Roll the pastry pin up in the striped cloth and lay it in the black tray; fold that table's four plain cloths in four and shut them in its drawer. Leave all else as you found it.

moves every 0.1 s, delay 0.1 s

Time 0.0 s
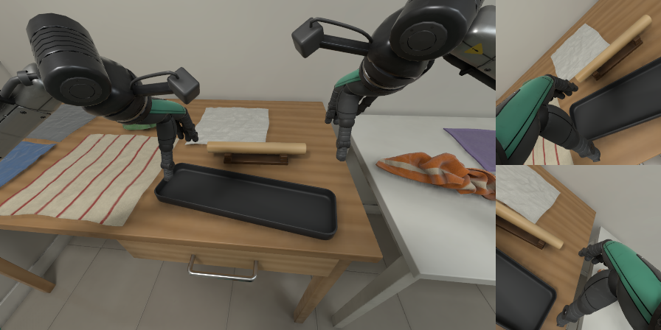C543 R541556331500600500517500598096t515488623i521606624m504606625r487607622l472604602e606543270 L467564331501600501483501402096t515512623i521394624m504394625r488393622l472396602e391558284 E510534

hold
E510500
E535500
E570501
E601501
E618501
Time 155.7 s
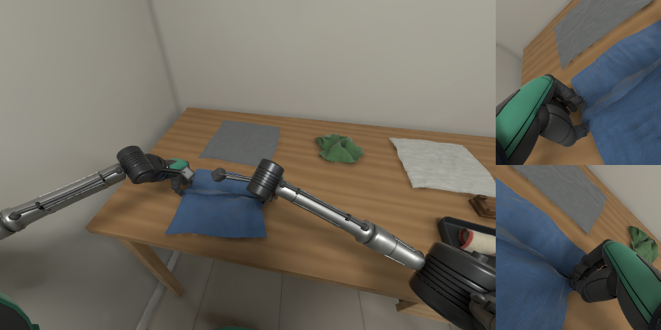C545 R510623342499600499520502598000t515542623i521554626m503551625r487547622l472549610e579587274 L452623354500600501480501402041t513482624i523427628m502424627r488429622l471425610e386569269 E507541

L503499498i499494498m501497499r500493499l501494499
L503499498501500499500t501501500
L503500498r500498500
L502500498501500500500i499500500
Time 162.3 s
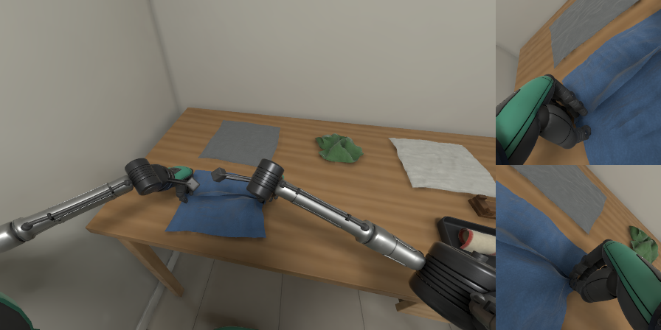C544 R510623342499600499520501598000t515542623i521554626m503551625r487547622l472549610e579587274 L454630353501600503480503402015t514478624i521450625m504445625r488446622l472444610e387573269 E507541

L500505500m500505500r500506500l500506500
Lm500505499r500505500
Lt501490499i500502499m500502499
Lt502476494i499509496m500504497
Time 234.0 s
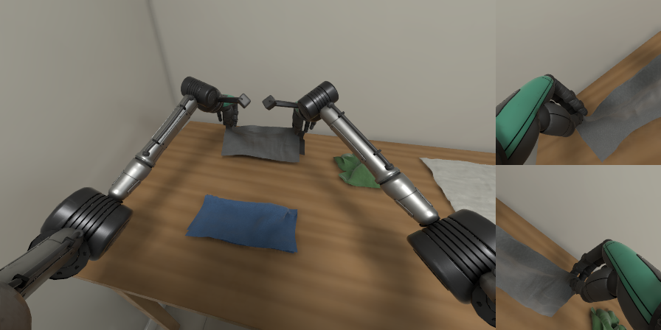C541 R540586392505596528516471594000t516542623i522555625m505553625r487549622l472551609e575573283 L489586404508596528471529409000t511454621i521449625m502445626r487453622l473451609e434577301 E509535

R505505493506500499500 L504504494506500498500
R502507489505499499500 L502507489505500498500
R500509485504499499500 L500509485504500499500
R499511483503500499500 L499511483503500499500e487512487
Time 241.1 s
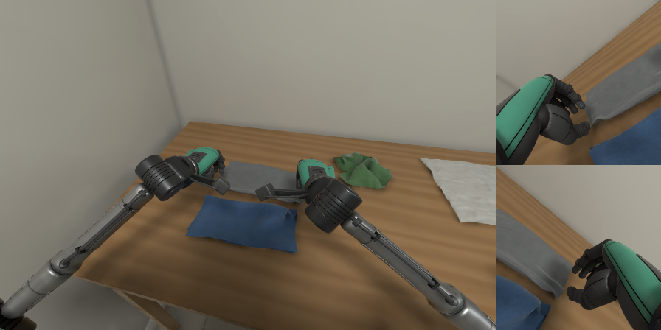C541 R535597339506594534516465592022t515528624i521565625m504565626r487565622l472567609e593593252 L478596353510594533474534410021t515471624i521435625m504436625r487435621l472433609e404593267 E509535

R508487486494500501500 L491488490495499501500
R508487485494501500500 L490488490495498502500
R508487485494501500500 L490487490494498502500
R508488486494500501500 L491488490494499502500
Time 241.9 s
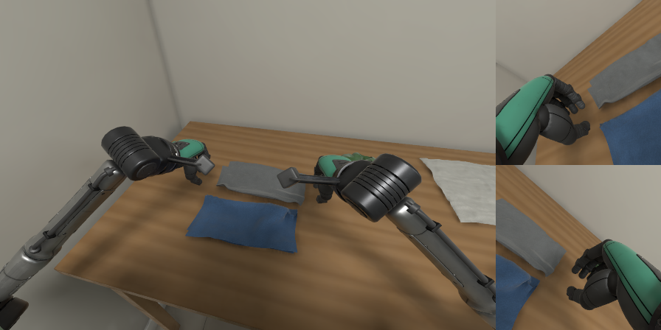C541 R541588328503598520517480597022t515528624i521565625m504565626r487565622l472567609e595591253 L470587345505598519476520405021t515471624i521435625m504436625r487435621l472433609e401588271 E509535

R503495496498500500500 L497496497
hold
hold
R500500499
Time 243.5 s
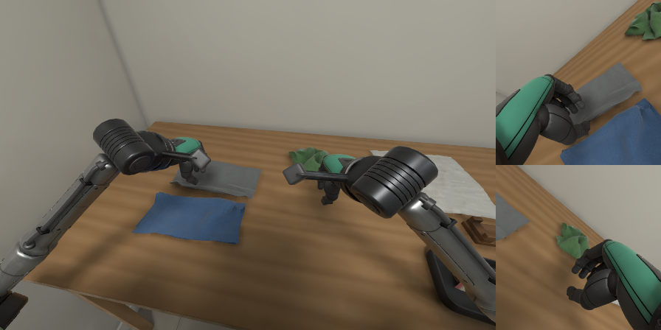C541 R542586326503598517517483597022t515528624i521565625m504565626r487565622l472567609e597591253 L469586344504598517476518404021t515471624i521435625m504436625r487435621l472433609e403588271 E509535

B499469492
B499481495
hold
hold
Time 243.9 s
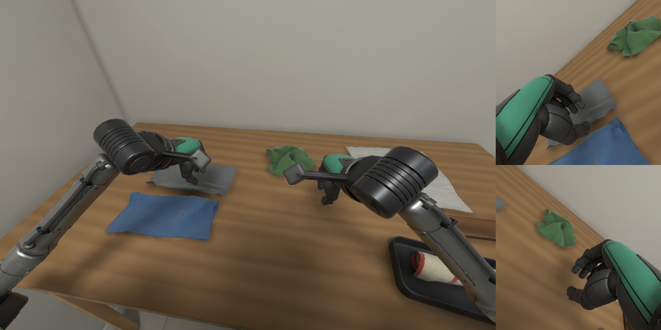C541 R542586326503598517517483597022t515528624i521565625m504565626r487565622l472567609e594591254 L469586344504598517476518404021t515471624i521435625m504436625r487435621l472433609e400588272 E509535

hold
hold
hold
hold
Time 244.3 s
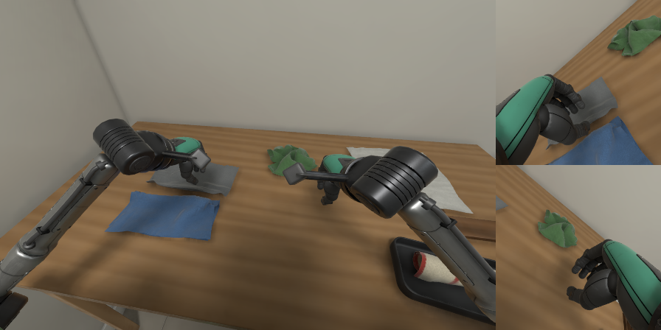C541 R542586326503598517516483597022t515528624i521565625m504565626r487565622l472567609e596591253 L469586344504598517476518404021t515471624i521435625m504436625r487435621l472433609e402588271 E509535

hold
hold
hold
E491500
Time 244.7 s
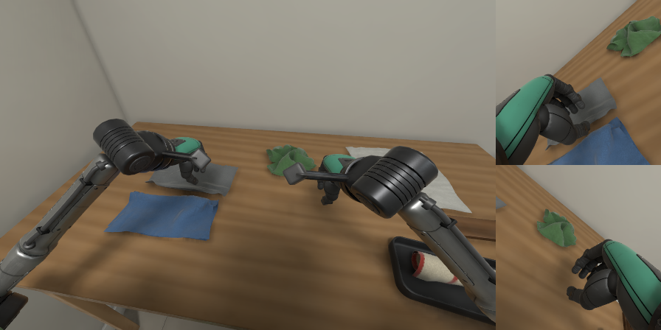C541 R542586326503598517517483597022t515528624i521565625m504565626r487565622l472567609e595591254 L469586344504598517476518404021t515471624i521435625m504436625r487435621l472433609e401588271 E509535

E475500
E463500
E466500
hold
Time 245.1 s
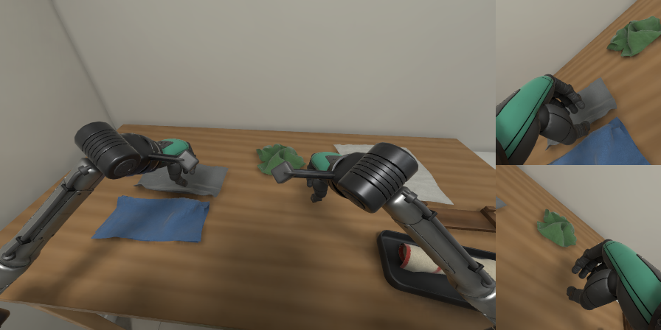C541 R533586330501598517507483598022t515528624i521565625m504565626r487565622l472567609e593591263 L458586340502598518486518403021t515471624i521435625m504436625r487435621l472433609e398588262 E503535

hold
hold
hold
hold
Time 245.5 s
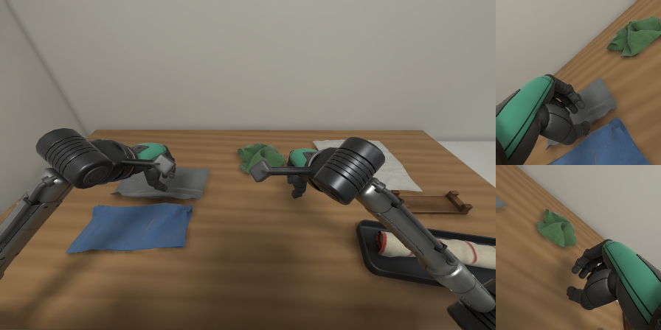C541 R527586331501598517502483598022t515528624i521565625m504565626r487565622l472567609e591591267 L453586338502598518491518402021t515471624i521435625m504436625r487435621l472433609e396588256 E500535

hold
R502500504 L502500504
R504501509499500500500 L504501508499500500500
R507501514498501500500 L507502514498500500500
R509502518497501500500 L509502518497500500500
R512503523497501500500 L511502523497500500500
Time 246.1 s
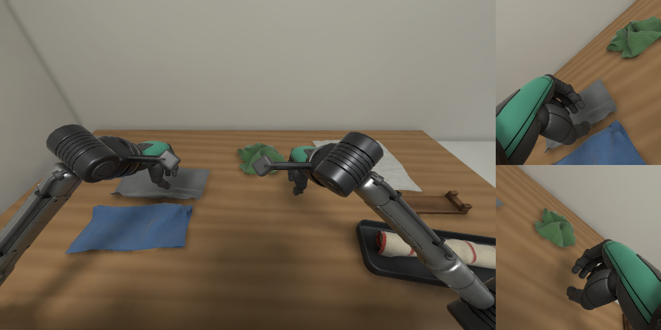C541 R530587335501599515503485599022t515528624i521565625m504565626r487565622l472567609e591590269 L455587342502599516491516402021t515471624i521435625m504436625r487435621l472433609e400588262 E500535

R515503528497501500500 L513503527497500501500
R517503532496501501500 L515504531497500501500
R518503534496502501500 L516504533496499500500
R518504535496502500500 L517504534496499500500
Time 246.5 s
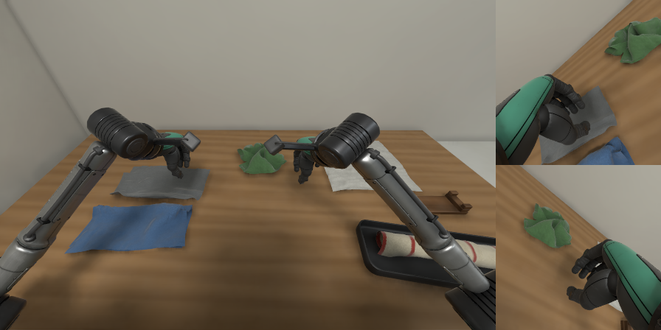C541 R536588347500600510504490599022t515528624i521565625m504565626r487565622l472567609e590587272 L461588354501599510491510401021t515471624i521435625m504436625r487435621l472433609e409587273 E500535

R517504535496502500500 L517504534496500500500
R516504532496501500500 L515504532497500500500
R515503529497501500500 L514503529497499500500
R513503525498501500500 L512502525497499500500
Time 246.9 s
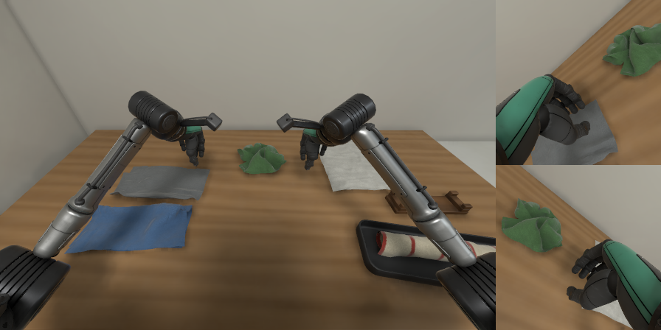C541 R543590361500600503506497600022t515528624i521565625m504565626r487565622l472567609e588583277 L467590367500600504491504400021t515471624i521435625m504436625r487435621l472433609e419583284 E500535

R511502520498501500500 L510502520498500500500
R508501515 L507502515499500500500
R505500511499501500500 L505501510
L502500505500500500500
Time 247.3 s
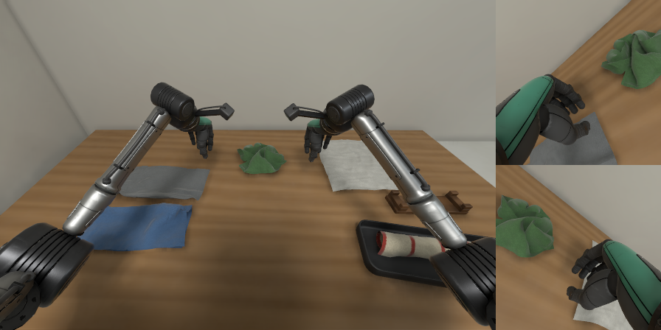C541 R547591369500600500507500600022t515528624i521565625m504565626r487565622l472567609e587581281 L471591375500600500492500400021t515471624i521435625m504436625r487435621l472433609e425580289 E500535

R501500501
L500500500
L500499500
L501500500t500503500i500497500m500496500r500497500l500497500
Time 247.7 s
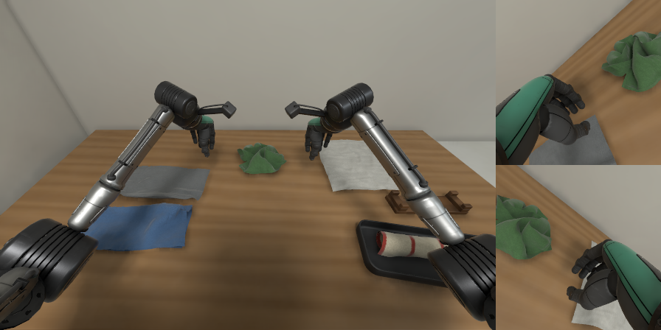C541 R548591370500600500508500600022t515528624i521565625m504565626r487565622l472567609e587581281 L472591376500600500492500400021t515471624i521435625m504436625r487435621l472433609e425580289 E500535

L504502502t500504500i500496500r500496500l500496500
L508505504m500496500
L513507506
L518510508
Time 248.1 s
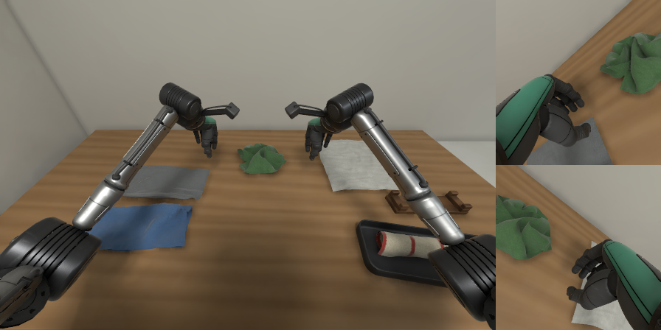C541 R548591370500600500508500600022t515528624i521565625m504565626r487565622l472567609e587581281 L475593378500600500492500400029t515475624i521432625m504431625r487431621l472429609e428579290 E500535

L524513511501500500500
L528516513
L529518513502500500500
L528517513
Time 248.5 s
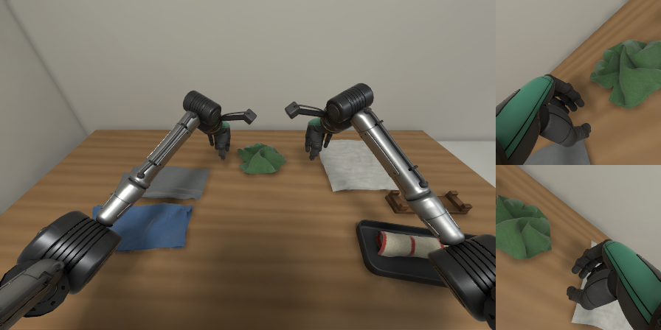C541 R548591370500600500508500600022t515528624i521565625m504565626r487565622l472567609e587581281 L486600383500600501492501400029t515475624i521431625m504431625r487431621l472429609e436579292 E500535

L524516510
L519514508
L514512505
L509508503
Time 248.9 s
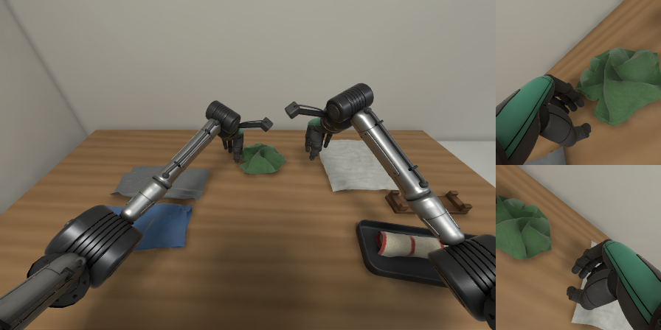C541 R548591370500600500508500600022t515528624i521565625m504565626r487565622l472567609e587581281 L495606386500600501492501400029t515475624i521431625m504431625r487431621l472429609e444577293 E500535

L505504501
hold
L500500500
hold
L500501500
L503505501
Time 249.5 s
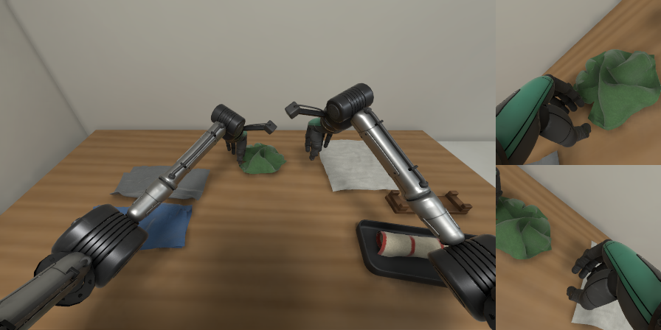C541 R548591370500600500508500600022t515528624i521565625m504565626r487565622l472567609e587581281 L496607387500600502492502400029t515475624i521431625m504431625r487431621l472429609e445577294 E500535

L505510502
L505512502
L504513501
L502514500
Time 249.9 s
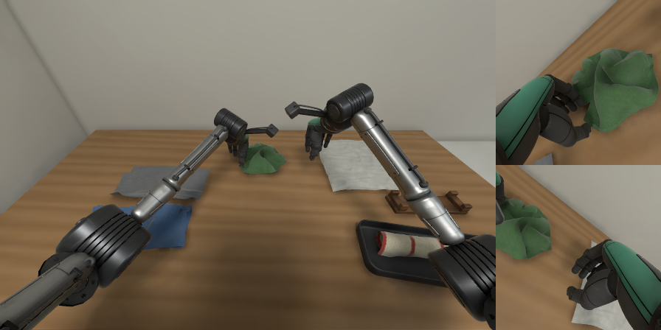C541 R548591370500600500508500600022t515528624i521565625m504565626r487565622l472567609e587581281 L498612387500600501492501400029t515475624i521431625m504431625r487431621l472429609e447578293 E500535

L501513500
L500508500
hold
hold
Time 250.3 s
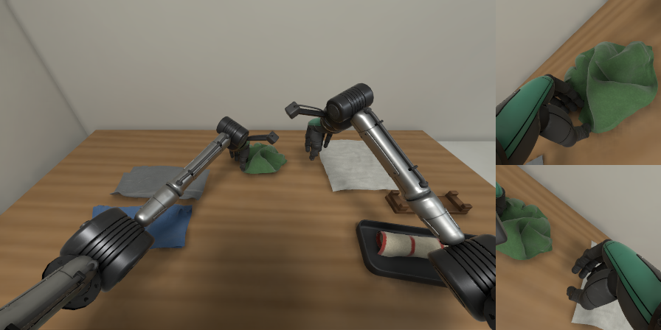C541 R548591370500600500508500600022t515528624i521565625m504565626r487565622l472567609e587581281 L498616387500600502492502400029t515475624i521431625m504431625r487431621l472429609e448579293 E500535

hold
L500500500
L500502500
L500502500
L500503499
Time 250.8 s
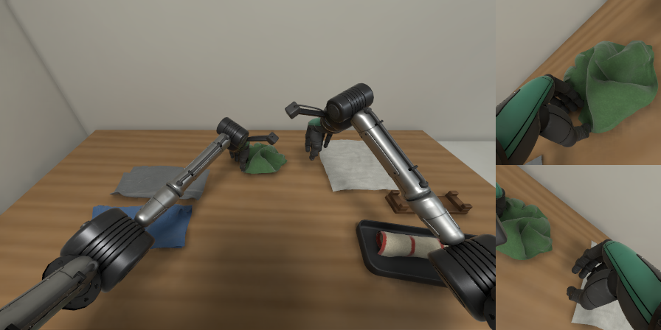C541 R548591370500600500508500600022t515528624i521565625m504565626r487565622l472567609e587581281 L498617388500600502492502400029t515475624i521431625m504431625r487431621l472429609e448579293 E500535

L500502499
L500502500
L500502500
L500503500
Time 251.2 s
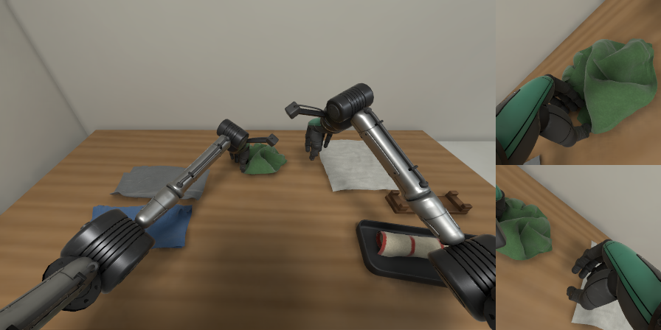C541 R548591370500600500508500600022t515528624i521565625m504565626r487565622l472567609e587581281 L498618387500600502492502400029t515475624i521431625m504431625r487431621l472429609e448579292 E500535

L500503500
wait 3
Lt500500501
Li500499500
hold
hold
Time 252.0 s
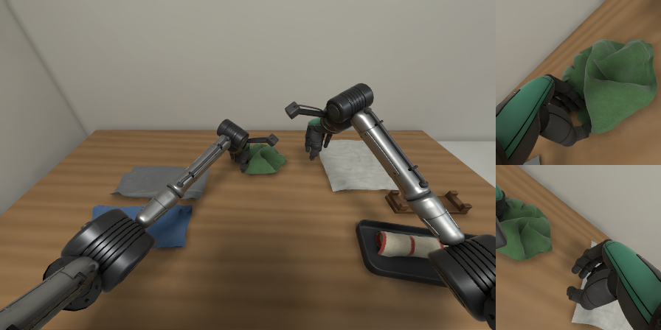C541 R548591370500600500508500600022t515528624i521565625m504565626r487565622l472567609e587581281 L498618388500600501492501400029t515475624i521431625m504431625r487431621l472429609e448579293 E500535

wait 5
Lt500500499
L500503500
hold
hold
Lt500498500i500502500m500503500r500502500l500503500
Lt500496500i500504500m500505500r500505500l500505500
Li500504500l500505500
L499503500i500504500m500505500r500505500l500505500
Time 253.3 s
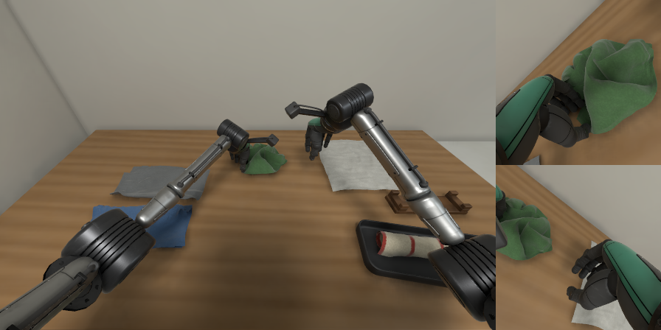C541 R548591370500600500508500600022t515528624i521565625m504565626r487565622l472567609e587581281 L498618388500600502492502400025t515474624i521433625m504434625r487434621l472432609e448579293 E500535

Lt500497500i500505500m500505500r500505500l500505500
Lt500497500m500505500r500505500l500505500
Lt500496500i500505500m500505500r500505500l500505500
Lt500496500i500505500m500505500r500505500l500505500
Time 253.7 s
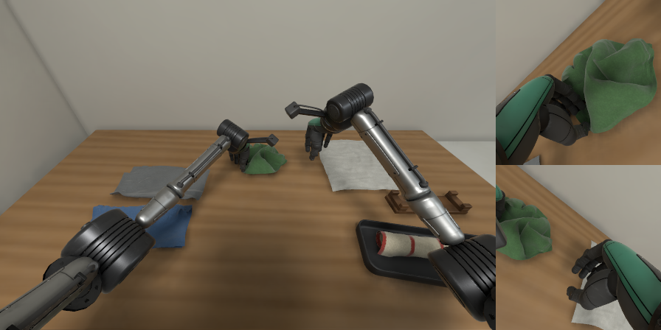C541 R548591370500600500508500600022t515528624i521565625m504565626r487565622l472567609e587581281 L498618388500600502492502400017t515472624i521438625m504440625r487440621l472439609e448579293 E500535

Lt500496500i500505500m500505500r500505500l500505500
L500504500t500496500i500505500m500505500r500505500l500505500
Lt500495500i500505500m500505500r500505500l501505500
Lt500495500i500506500m500505500r500505500l501505500
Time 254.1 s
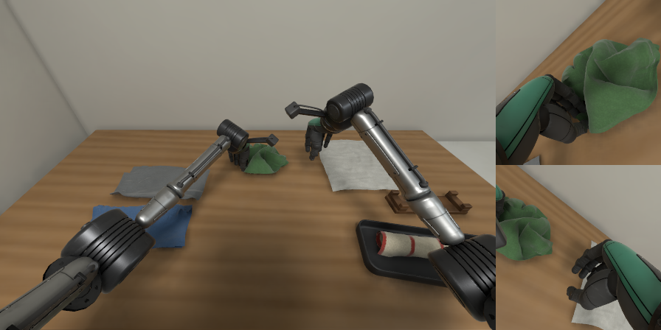C541 R548591370500600500508500600022t515528624i521565625m504565626r487565622l472567609e587581281 L498618388501600502492502400008t514468624i521444626m504447625r487446622l472445609e448579293 E500535

L499503500t501495500i500506500m500505500r500505500l500505500
Lt500495500i500506499m500505500r500505500l500504500
Lt500494500i500506498
L500504499t500493499
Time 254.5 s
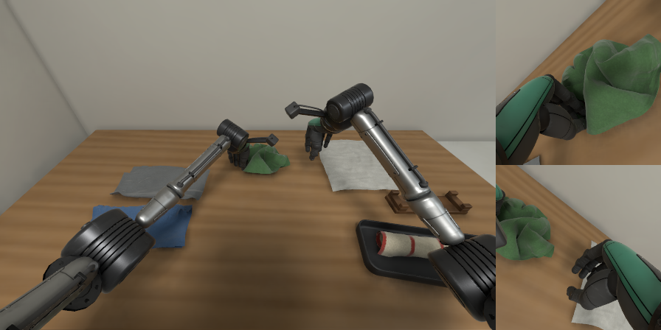C541 R548591370500600500508500600022t515528624i521565625m504565626r487565622l472567609e587581281 L498618388500600502492502400000t515465625i521449626m504452626r487452622l472451609e448579293 E500535

Lt500493498i499505498m500503498
L500504500t501486495i499509497m501505497
L499503500t502478491i498513494m501507496
Lt503475489i498515493m501507496
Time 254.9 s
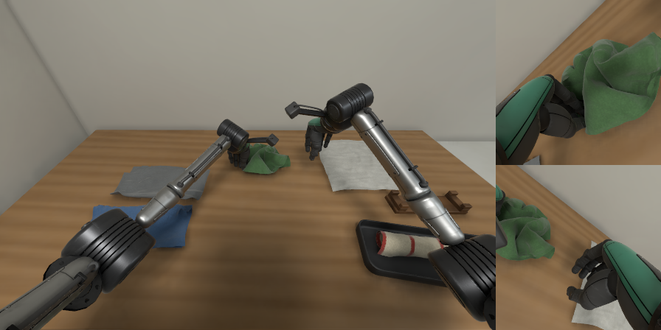C541 R548591370500600500508500600022t515528624i521565625m504565626r487565622l472567609e587581281 L498618388500600502492502400000t514461624i522449626m504455624r487453622l472451609e448579293 E500535

Lt503477490
L499503500t504478491
hold
hold
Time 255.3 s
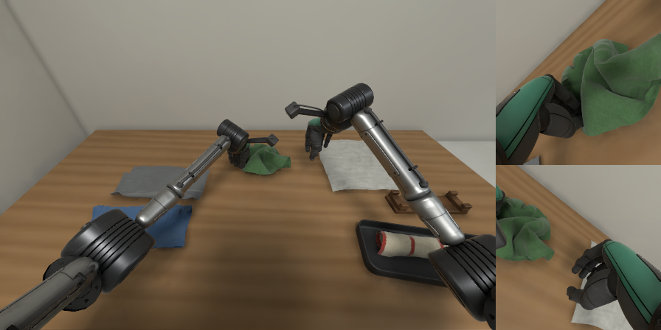C541 R548591370500600500508500600022t515528624i521565625m504565626r487565622l472567609e587581281 L498618388501600502492502400000t513460624i519448626m504455624r487453622l472451609e448579293 E500535

L499503500499499501500
hold
hold
hold
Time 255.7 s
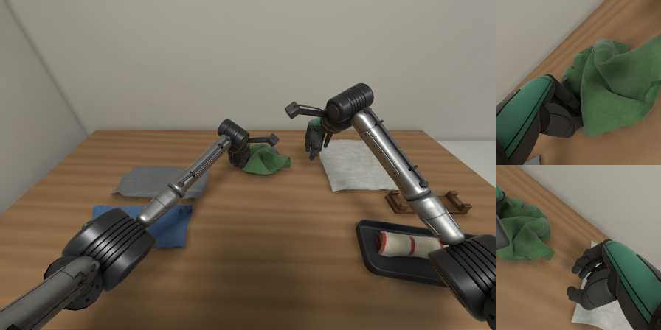C541 R548591370500600500508500600022t515528624i521565625m504565626r487565622l472567609e587581281 L498618388500600501492501400000t513460624i519448626m504455624r487453622l472451609e448579293 E500535

hold
L499504500
hold
hold
L499503500
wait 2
L499500500500500500500
hold
L499498500
L499495499
L498492499
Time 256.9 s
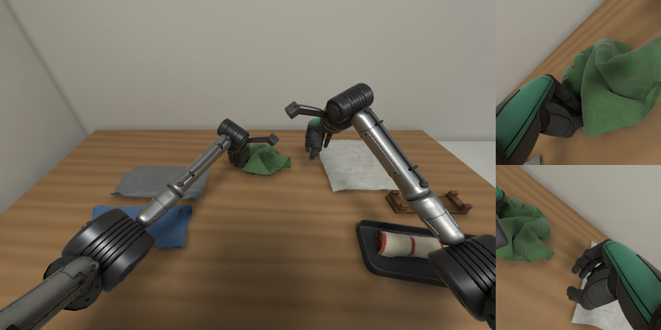C541 R548591370500600500508500600022t515528624i521565625m504565626r487565622l472567609e587581281 L498617388500600501492501400000t513460624i519448626m504455624r487453622l472451609e448579292 E500535

L497490500
L495489500
L494489499
L492491499
